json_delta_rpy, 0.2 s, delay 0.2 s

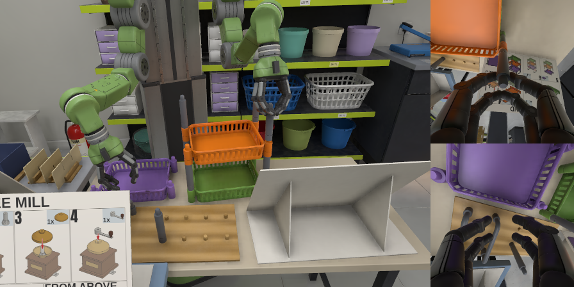R 330 -290 112, 10 25 -96, 0 97 25, 34, tips 18 -25 146, 18 25 146, -18 25 147, -18 -25 147. L 447 143 298, 34 -7 -94, 20 98 0, 13, tips 19 15 145, 18 -14 145, -18 -5 144, -18 4 143. Base. Camera 1055 -283 613, -80 33 -50, 39 92 -3

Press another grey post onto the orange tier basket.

{"right": {"position": {"x": -0.5, "y": -0.1, "z": 0.2}}, "left": {"position": {"x": -0.1, "y": -0.1, "z": -6.4}, "grip": 0.00}}
